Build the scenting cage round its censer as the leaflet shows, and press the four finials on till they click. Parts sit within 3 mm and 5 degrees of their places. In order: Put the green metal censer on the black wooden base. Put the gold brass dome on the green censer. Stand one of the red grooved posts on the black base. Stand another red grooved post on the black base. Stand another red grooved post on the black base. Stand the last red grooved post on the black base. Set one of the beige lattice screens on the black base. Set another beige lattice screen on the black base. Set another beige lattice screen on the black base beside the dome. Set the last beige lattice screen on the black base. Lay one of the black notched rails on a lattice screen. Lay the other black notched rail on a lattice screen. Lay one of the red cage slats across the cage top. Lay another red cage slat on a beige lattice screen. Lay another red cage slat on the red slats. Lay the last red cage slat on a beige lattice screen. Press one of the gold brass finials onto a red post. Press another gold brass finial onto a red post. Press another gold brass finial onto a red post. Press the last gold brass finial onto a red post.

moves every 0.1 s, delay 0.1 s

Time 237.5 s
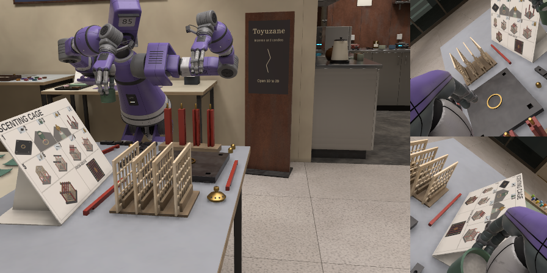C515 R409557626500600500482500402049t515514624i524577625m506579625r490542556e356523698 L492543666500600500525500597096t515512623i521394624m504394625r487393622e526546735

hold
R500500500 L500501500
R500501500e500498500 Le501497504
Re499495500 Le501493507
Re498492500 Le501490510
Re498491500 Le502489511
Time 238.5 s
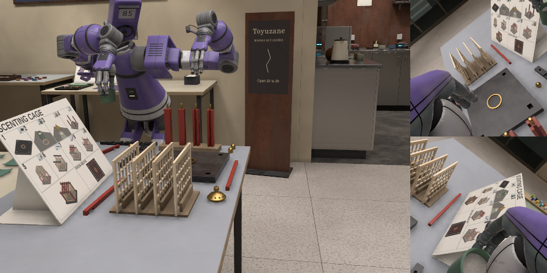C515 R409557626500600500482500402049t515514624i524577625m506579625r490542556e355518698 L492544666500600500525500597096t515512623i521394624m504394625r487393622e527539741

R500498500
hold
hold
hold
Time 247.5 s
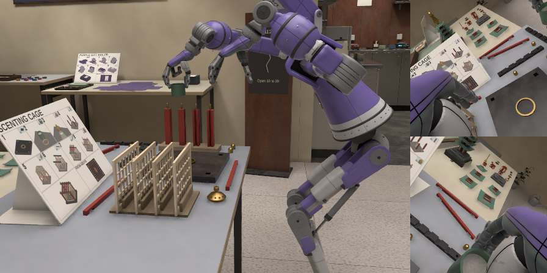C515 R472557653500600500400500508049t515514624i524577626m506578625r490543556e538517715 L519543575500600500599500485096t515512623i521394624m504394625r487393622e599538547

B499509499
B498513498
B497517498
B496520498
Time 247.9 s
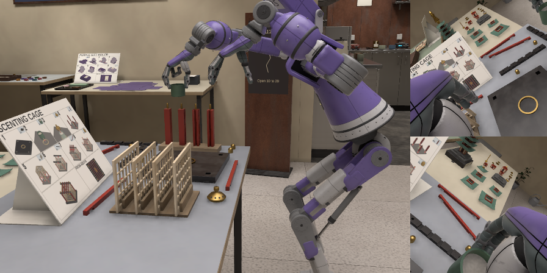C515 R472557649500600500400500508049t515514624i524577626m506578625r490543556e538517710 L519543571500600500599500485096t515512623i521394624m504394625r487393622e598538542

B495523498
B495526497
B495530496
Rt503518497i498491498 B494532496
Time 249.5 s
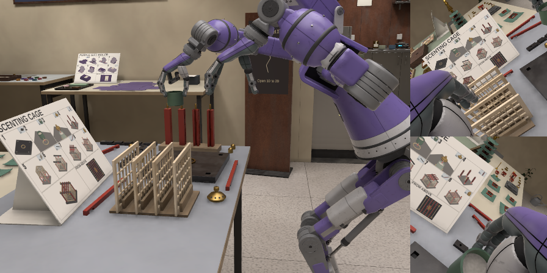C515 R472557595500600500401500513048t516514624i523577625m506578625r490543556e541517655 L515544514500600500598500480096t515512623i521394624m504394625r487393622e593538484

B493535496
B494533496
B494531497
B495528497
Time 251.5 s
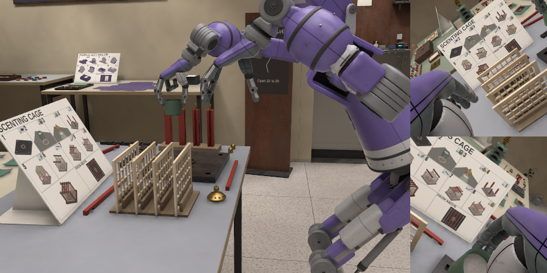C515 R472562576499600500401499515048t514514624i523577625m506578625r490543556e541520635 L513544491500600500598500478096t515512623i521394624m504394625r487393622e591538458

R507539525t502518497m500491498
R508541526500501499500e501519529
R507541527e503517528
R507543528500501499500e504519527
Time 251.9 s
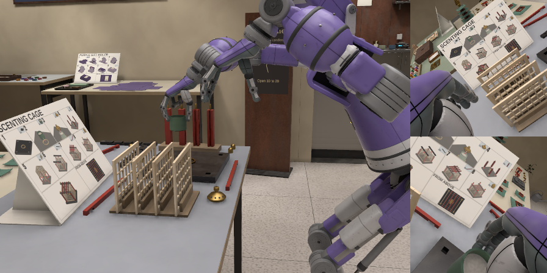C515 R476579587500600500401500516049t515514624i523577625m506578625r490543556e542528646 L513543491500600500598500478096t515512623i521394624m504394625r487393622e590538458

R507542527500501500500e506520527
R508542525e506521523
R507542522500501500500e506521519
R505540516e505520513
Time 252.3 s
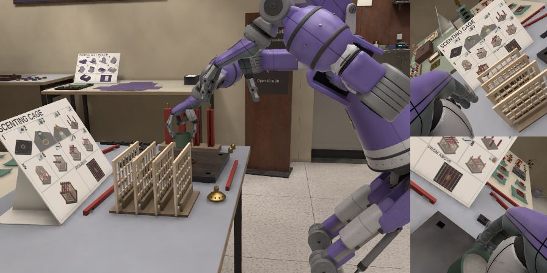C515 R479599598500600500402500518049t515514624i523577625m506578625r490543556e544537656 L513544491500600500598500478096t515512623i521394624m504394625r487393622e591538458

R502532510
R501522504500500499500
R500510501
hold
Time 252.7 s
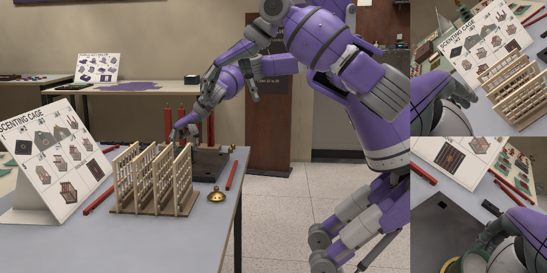C515 R479607599501600500402501518049t515514624i523577625m506578625r490543556e545542657 L513543491500600500598500478096t515512623i521394624m504394625r487393622e591538458

hold
R500499500
hold
R500496499
R500494499
R500496499
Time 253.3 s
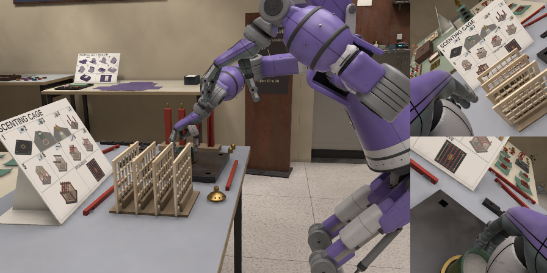C515 R479606599501600500402501518049t515514624i523577625m506578625r490543556e545542657 L513544491500600500598500478096t515512623i521394624m504394625r487393622e590538458

R500502500
R500505500
R500505500t503518497
R500503500
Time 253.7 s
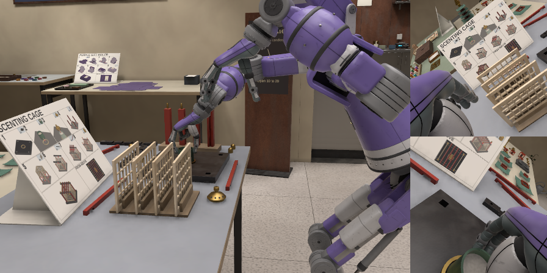C515 R479608599501600500402501518049t516514624i523577625m506578625r490543556e545543657 L513544491500600500598500478096t515512623i521394624m504394625r487393622e590538458

hold
hold
R500500500t500514498i500493499m500493498
Rt500505500i500498500m500498500
Rt500499500i500501500m500501500
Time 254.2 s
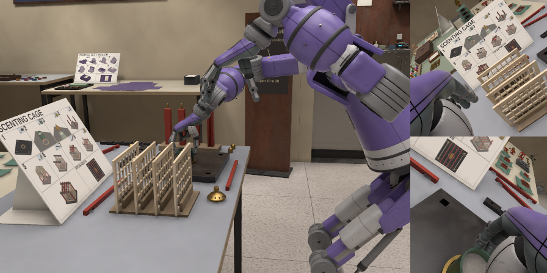C515 R479608599501600500402501518049t516514624i524577625m506578625r490543556e545543657 L513543491500600500598500478096t515512623i521394624m504394625r487393622e590538458

Rt500499500m500502500
Rt500499500i500502500m500502500
Rt500498500i500503500m500502500
Rt500495500i500506500m500505500r500499501
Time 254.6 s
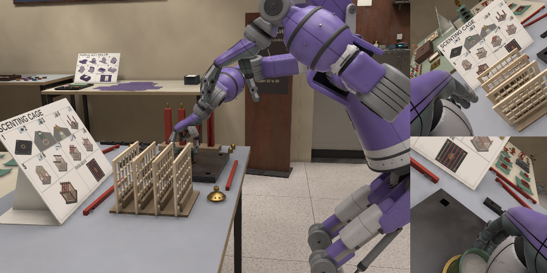C515 R479608599501600500402501518054t516511625i524580625m506581625r490543556e545543657 L513543491500600500598500478096t515512623i521394624m504394625r487393622e590538458

Rt499491500i500511500m500511500r500499505
Rt499491500i500511500m500510500r500499505
Rt499495500r500499505
Rr500499505
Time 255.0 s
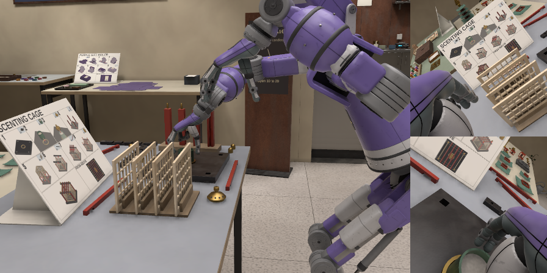C515 R479608599501600500402501518075t515501625i524592625m506591625r490542561e545543657 L513543491500600500598500478096t515512623i521394624m504394625r487393622e590538458

Rm500501500r500499504
Rr500499503
hold
R500498500
R500490500
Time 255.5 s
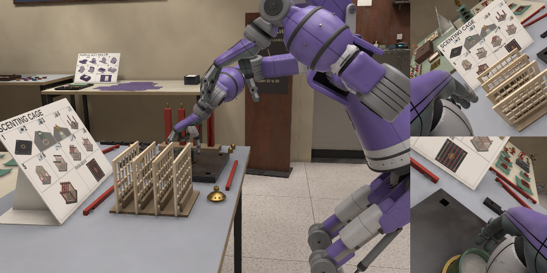C515 R479608599501600500402501518076t515501625i524592625m506592625r490540566e545543657 L513543491500600500598500478096t515512623i521394624m504394625r487393622e590538458

R500479500
R500465499e500479504
R501455498e500472503
R502451495500498500500e500471501
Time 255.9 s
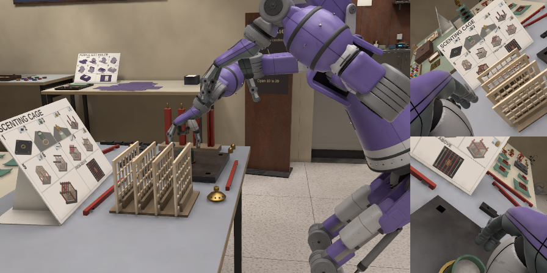C515 R479595599501600500402501518076t515501625i524592625m506592625r490540566e545536658 L513543491500600500598500478096t515512623i521394624m504394625r487393622e591538458

R504450489500495500500t500502500i500497500m500497500
R508456479500491500500t500507500i500491500m500492500
R512460469500487500500t500511500i500487500m500488500
R515471462501483500500t500511500i500488500m500488500
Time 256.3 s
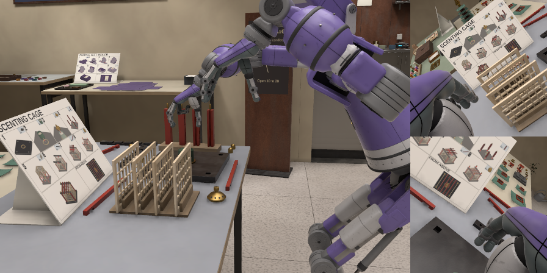C515 R482577591500600500400500506061t515508625i524584625m506584625r490540566e545526656 L513544491500600500598500478096t515512623i521394624m504394625r487393622e591538458

R516482458500481500500t500510500i500488500m500488500e496490483
R517491456500480500500t500510500i500495500m500495500e496494482
R517496455500480500500t500508500i500495500m500495500e495499479
R517499455500480500500t500501500e495502478
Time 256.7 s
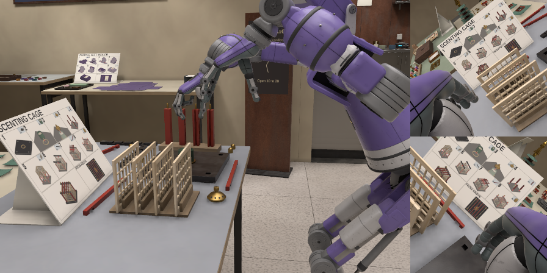C515 R489571573500600501402500478039t515520625i524573625m506574625r490540566e543524648 L513543491500600500598500478096t515512623i521394624m504394625r487393622e590538458

R517501455499480500500t500506499i499494499m500493499r500500498e496501478
R517500455499480500500t500502500i500499500m500499500r500500501e496502475
R518501455500480500500t500508498i500497499m500498499r500500499
R518504456500481500500t500499500i500502500m500502500r500500501
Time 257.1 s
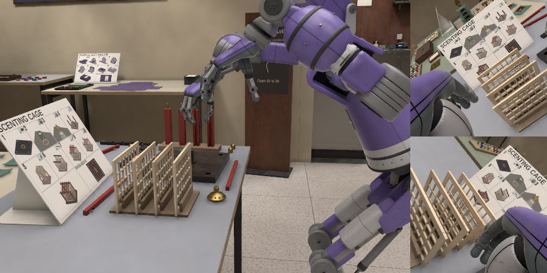C515 R495572555500600501412500452030t515524624i524569625m506570625r490540566e541525638 L513544491500600500598500478096t515512623i521394624m504394625r487393622e591538458

R517507456499481500500
R517517457499481500500m500502501
R515527459499482500500i500501501
R512539468500486500500e501522477
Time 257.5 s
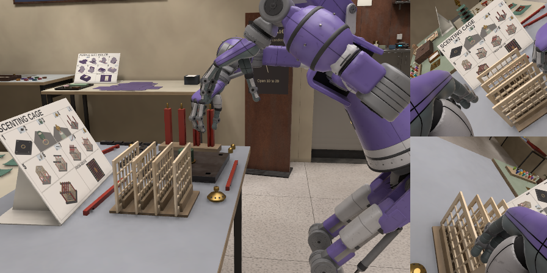C515 R501576539500600500426500433033t515523624i523571625m506571625r490540566e540531626 L513543491500600500598500478096t515512623i521394624m504394625r487393622e591538458

R509548477500490500500
R505551488499495500500e503538491
R502549495499497500500e505545496
R500540500e506539498
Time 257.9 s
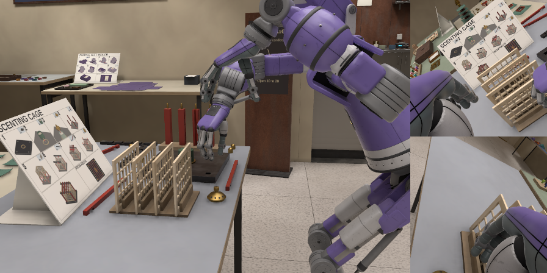C515 R504595530501600500435500424034t515522624i523571626m506572625r490540566e541545621 L513543491500600500598500478096t515512623i521394624m504394625r487393622e590538458

R500530500500500501500e505527499
R500514500
hold
hold
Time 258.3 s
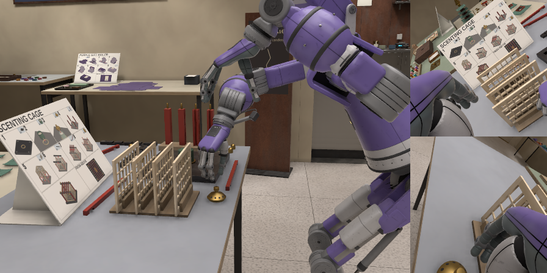C515 R504606530500600500436500423034t515522624i523571626m506572625r490540566e542552620 L513544491500600500598500478096t515512623i521394624m504394625r487393622e590538458

hold
R501507496
R502515493500501500500
R502520494e506516492
R501520498t500503500i500496500m500497500e507520496
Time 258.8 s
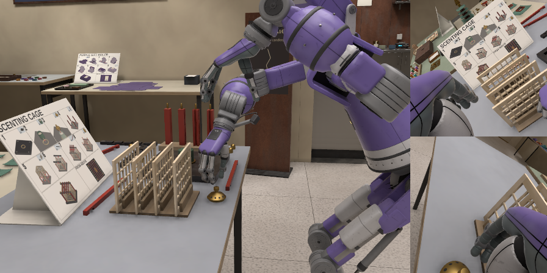C515 R504610528500600500435500424034t515522624i523571626m506572625r490540566e544555618 L513543491500600500598500478096t515512623i521394624m504394625r487393622e590538458

R500515500t500505500i500494500m500495500e505515498
R500507500i500494500m500495500e502507499
R500502500t500504500i500494500m500495500
Rt500504500i500494500m500495500
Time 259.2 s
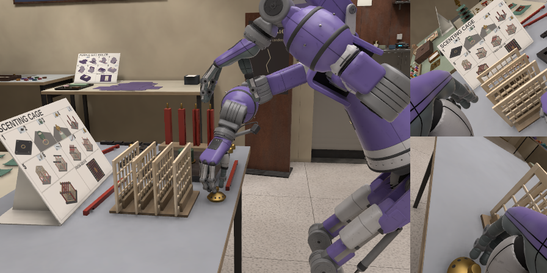C515 R504615528500600500435500424023t515527624i524564626m506566625r490540566e545559618 L513544491500600500598500478096t515512623i521394624m504394625r487393622e590538458

Rt500504500i500494500m500495500
Rt500504500i500493500m500495500
Rt500504500i500493500m500495500
Rt500504500i500493499m500495500
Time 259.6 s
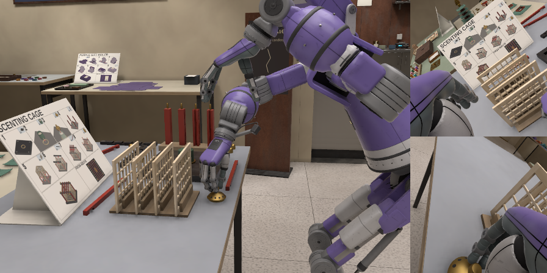C515 R504615528500600500435500424011t515532624i524557626m506559626r490540566e545559618 L513543491500600500598500478096t515512623i521394624m504394625r487393622e590538458

Rt500499500i500498499m500494500
Rt500502499i499496499m500499499
Rt501508498i499495498m500498498r500500499
Rt501510497r500500497
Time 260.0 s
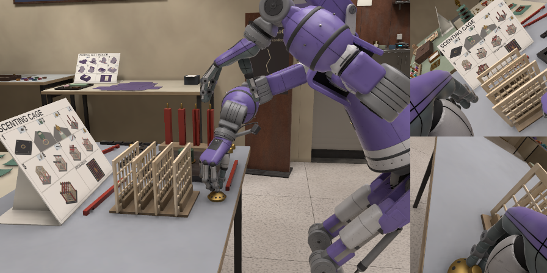C515 R504615528500600500435500424009t515531624i524554626m506557625r490540566e545559618 L513543491500600500598500478096t515512623i521394624m504394625r487393622e590538458

R500498500
R500489500m500497499r500500497
R500478500t501508498i498495498r500500497
R500464500m500496498
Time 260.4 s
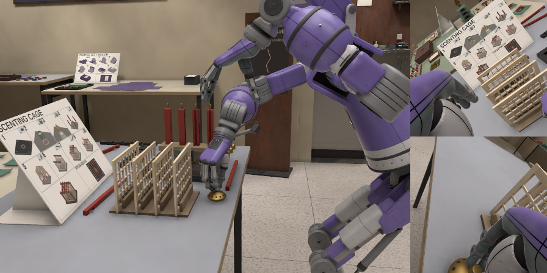C515 R504612528500600500435500424008t515533624i524554626m506558625r490540562e544558618 L513544491500600500598500478096t515512623i521394624m504394625r487393622e590538458

R500454500r500500497
R500449500t502510498i499494499m500495498e493471502
R500449500t502511497i499494498r500501497e492460500
R499448500e494453502
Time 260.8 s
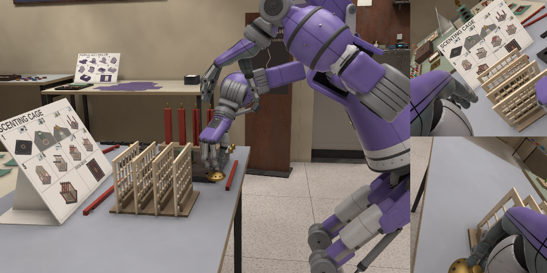C515 R504591528499600500435500424008t515533624i524554626m507557625r490541558e541546619 L513543491500600500598500478096t515512623i521394624m504394625r487393622e590538458

R499448501r500501498e496452500
R498448506500501499500t502510497r500501499e499452506
R495452513500503499500e500458509
R490463525500505500500r500501499e501463520
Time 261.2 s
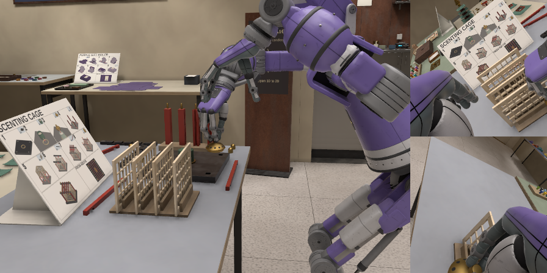C515 R504570531500600500434500425007t515533624i524554626m507557625r490542557e541527621 L513544491500600500598500478096t515512623i521394624m504394625r487393622e590538458

R485474537500508500500e501473529
R482492545500509500500e500488535
R481509549500510499500e499506539
R481516550500511500500e500513539 Le499502500
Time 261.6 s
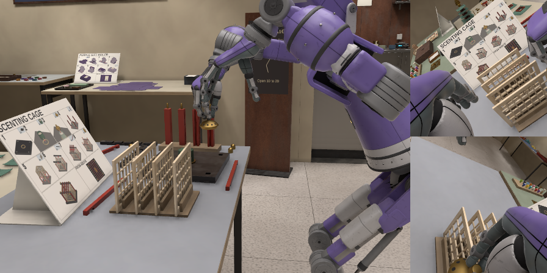C515 R498565546500600500426500432007t515533624i524554626m507557625r490543556e541521635 L513544491500600500598500478096t515512623i521394624m504394625r487393622e590539458

R481519550500511500500e502514538
R481521549501510500500e504512535
R481522549501510500500e506511534
R481522549500510500500e507510532
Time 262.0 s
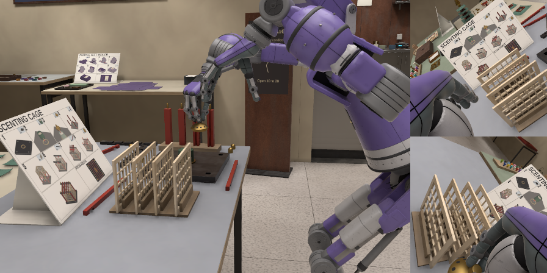C515 R490574569500600500416500446007t515533624i524554626m507557625r490543556e543527650 L513544491500600500598500478096t515512623i521394624m504394625r487393622e590538458

R481521550500511500500e508510530
R481521550500511499500
R482521547501510499500t503510497
R483525543501509500500
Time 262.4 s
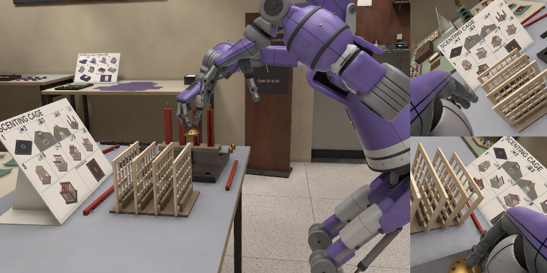C515 R483583589501600500409500459007t515533624i524554626m507557625r490543556e547531662 L513544491500600500598500478096t515512623i521394624m504394625r487393622e591538458

R486526534501507500500
R491527522501505499500
R496522509
R500515502500501499500
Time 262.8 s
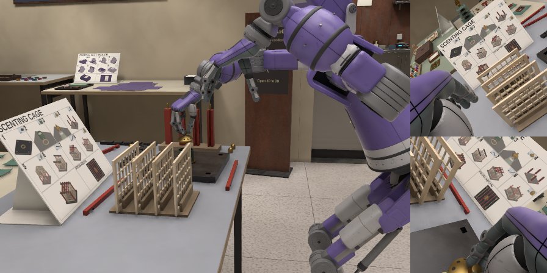C515 R479593599501600501406502466007t516533624i524554626m507557625r490543556e549537666 L513544491500600500598500478096t515512623i521394624m504394625r487393622e591538458

hold
hold
hold
hold
R499503500e499498499
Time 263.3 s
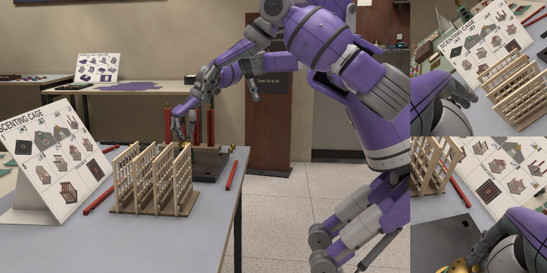C515 R479595599502600501406502466007t516533624i524554626m507557625r490543556e549538666 L513544491500600500598500478096t515512623i521394624m504394625r487393622e591538458

R499506500
R500507500
R500507500
R500508500
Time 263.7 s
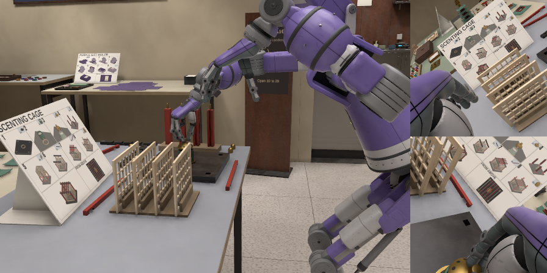C515 R479598599502600501406502466007t516533624i524554626m507557625r490543556e548539666 L513543491500600500598500478096t515512623i521394624m504394625r487393622e590538458

R500507500
R500504500
R500502500
R500501500
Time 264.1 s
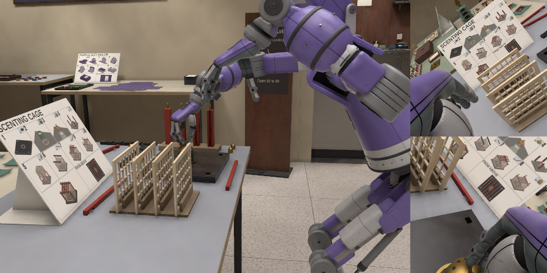C515 R479599599502600501406502466007t516533624i524554626m507557625r490543556e548540665 L513543491500600500598500478096t515512623i521394624m504394625r487393622e590538458

hold
Rt502508498i499496499m499496498
Rt501503499i500499499m500499499
Rt500499500i500501500m500501500
Rt500499500i500501500m500502500
Rt500498500i500502500m500502500
Rt500498500i500503500m500503500
Rt500495500i500507500m500506500r500499502
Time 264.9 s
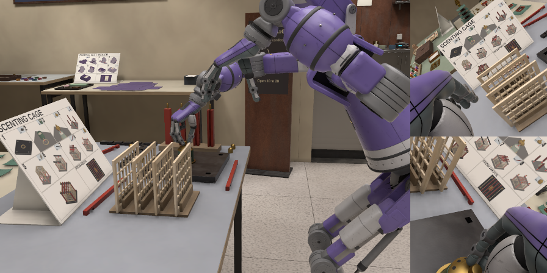C515 R479599599502600501406502466013t515530624i525557626m507560625r490543556e548540665 L513543491500600500598500478096t515512623i521394624m504394625r487393622e590538458

Rt500490500i499514500m500511500r500499505
Rt500492500i499513500m500510500r500499505
Rt500497500r500499506
Rr500499505
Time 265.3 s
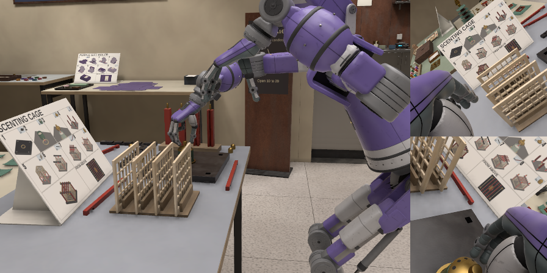C515 R479599599502600501406502466034t515522624i524571626m507571625r490541562e548540665 L513543491500600500598500478096t515512623i521394624m504394625r487393622e590538458

Rr500499504
hold
hold
R500498500
R500490500
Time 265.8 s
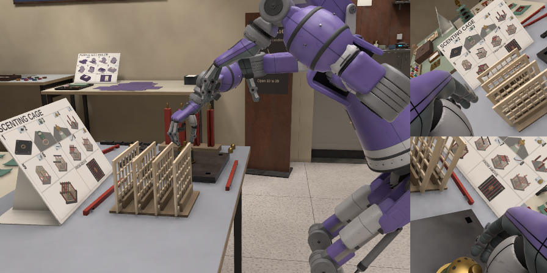C515 R479599599502600501406502466034t515523624i524572626m507571625r490540566e548540665 L513543491500600500598500478096t515512623i521394624m504394625r487393622e590538458

R500481501500499501500
R501472503
R503467506500497501500t500498500i500501500m500501500e504481509
R505465510500495500500
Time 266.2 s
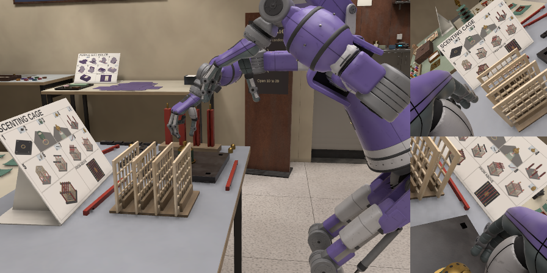C515 R480589600500600501407501464035t515522624i524572626m507572625r490540566e549535668 L513544491500600500598500478096t515512623i521394624m504394625r487393622e590538458

R507468515500492500500m500501500
R510469523499488500500
R512470530499484500500
R514476534500482500500
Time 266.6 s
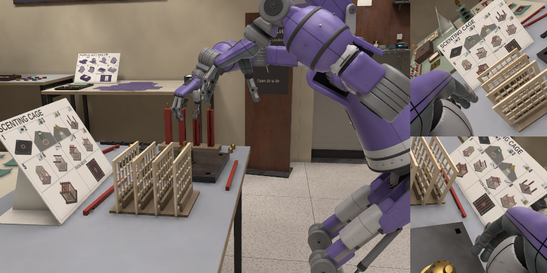C515 R484576609500600500413500450037t515521624i524573626m507573625r490540566e555530677 L513543491500600500598500478096t515512623i521394624m504394625r487393622e590538458

R515481536500482500500
R516485536500481500500e523499526
R516486537500481499500
R516487537500480499500
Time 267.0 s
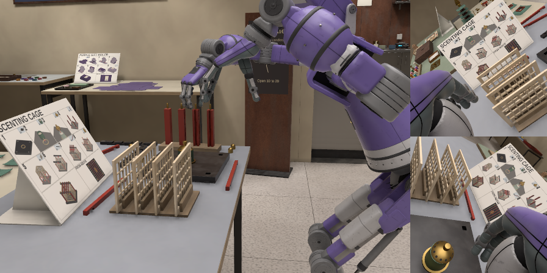C515 R491568625499600500432500427037t515521624i524573626m507573625r490540566e565529687 L513543491500600500598500478096t515512623i521394624m504394625r487393622e591538458

R515488536500481499500
R515487537500481499500
R515487537500481499500
R515489537500481499500
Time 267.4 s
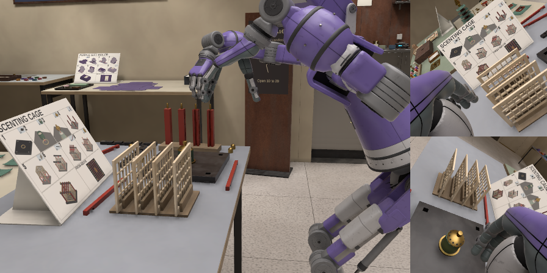C515 R497563638499600500451499413037t515521624i524573626m507573625r490540566e571531692 L513544491500600500598500478096t515512623i521394624m504394625r487393622e591538458

R514494534500482499500
R512505528501486499500e508502506
R509515520501490499500e507505505
R505521512501494500500e505507504
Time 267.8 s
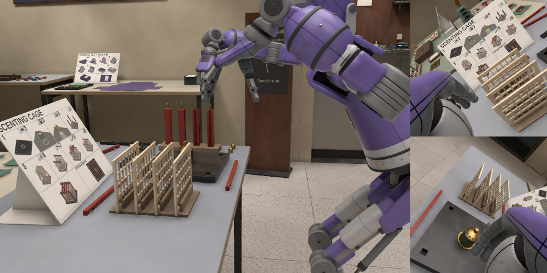C515 R503565650500600500472500404037t515521624i524573626m507573625r490540566e575532695 L513543491500600500598500478096t515512623i521394624m504394625r487393622e591538458

R502520505500497500500
R501514502
R500505501
hold
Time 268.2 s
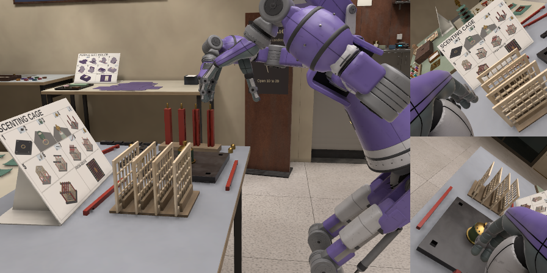C515 R503570651500600500473500404037t515521624i524573626m507573625r490540566e576534696 L513543491500600500598500478096t515512623i521394624m504394625r487393622e590538458

hold
R500509499
R500519499
R500528500
R500530501
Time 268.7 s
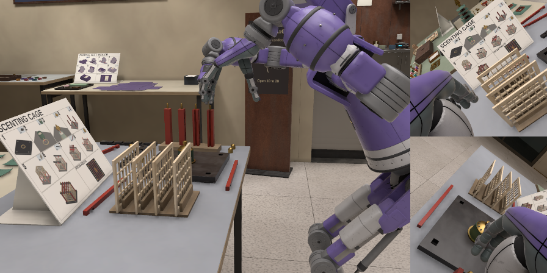C515 R503576651500600500473500404037t515521624i524573626m507573625r490540566e576537696 L513543491500600500598500478096t515512623i521394624m504394625r487393622e590538458

R500529500
R500524500t500503500i500496500m500498500
R500514499t500506500i500494500m500495500
R500506500i500494500
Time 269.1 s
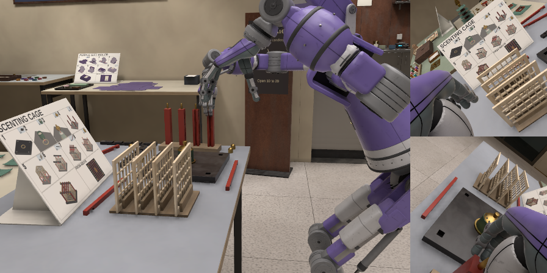C515 R503586651500600500473500404031t515523624i524569626m507570625r490540566e576542696 L513543491500600500598500478096t515512623i521394624m504394625r487393622e590538458

Rt500505500i500494500m500495500
Rt500504500i500494500m500495500
R500500500t500504500i500494500m500495500
Rt500499500i500499499m500495500
